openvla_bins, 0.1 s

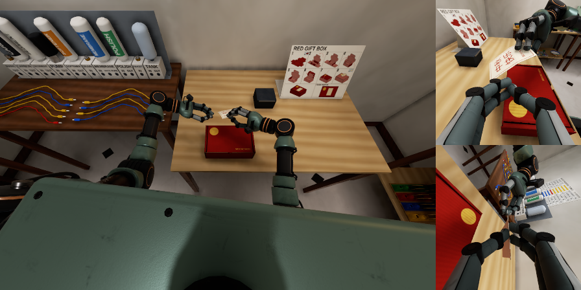R 60 -132 664, -83 -32 46, -8 -75 -66, 0, tips 0 -5 145, 12 7 146, -12 7 146. L -39 -146 706, 92 17 36, 2 89 -46, 0, tips 0 6 145, 12 -3 146, -12 -3 146. Base. Camera 738, 0 -46 -89

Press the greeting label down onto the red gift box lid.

127 128 128 128 128 128 0 128 128 128 128 128 128 128 128 128 127 128 128 128 128 128 0 128 128 128 128 128 128 128 128 128 118 145 117
